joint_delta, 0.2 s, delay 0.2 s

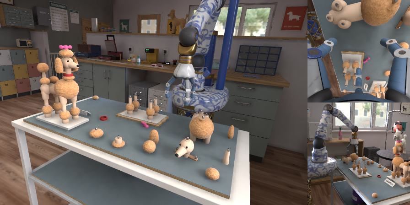R joints -50 20 -49 118 20 50 17, 436 54 167, -1 0 -100, 89 -45 -1, 115, tips 0 -66 147, 56 33 147, -57 33 147. Torso joints 512. Base. Camera 1176 278 385, -85 -42 -31, -45 89 5

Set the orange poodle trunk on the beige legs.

R458572519409554538674501t500500500i500500500m500500500
